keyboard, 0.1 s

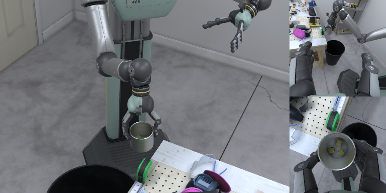R 42 1067 1160, 5 95 -31, -100 6 1, 78, tips 0 -50 145, 23 42 147, 0 46 147, -23 39 147. L 340 866 1519, -73 40 -55, -64 -13 76, 126, tips 0 76 145, 23 -74 147, 0 -74 147, -23 -74 147. Camera 2082, 3 61 79, 100 -5 0

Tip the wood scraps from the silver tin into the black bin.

R> a18 f16 w2 i2 e2 l1 x15
